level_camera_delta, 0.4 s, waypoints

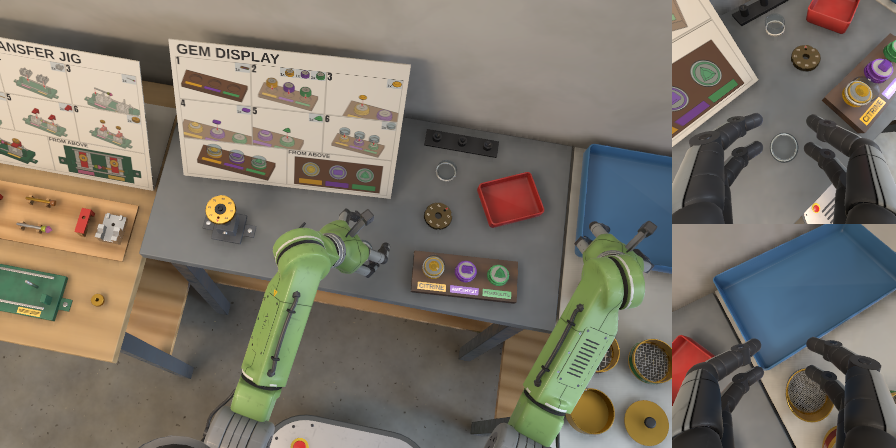R 503 1196 330, 38 82 43, 75 0 -66, 50, tips 18 -33 147, 18 33 147, -18 33 147, -18 -33 147. L 60 1246 361, 45 82 35, 62 0 -78, 48, tips 18 32 147, 18 -32 147, -18 -33 147, -18 33 147. Base. Camera 1301, 0 95 30, 100 0 0

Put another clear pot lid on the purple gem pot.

R500500500500500500499t500500500i500500500m500500500r500500500 L500518499500500500501t500500500i500500500m500500500r500499500
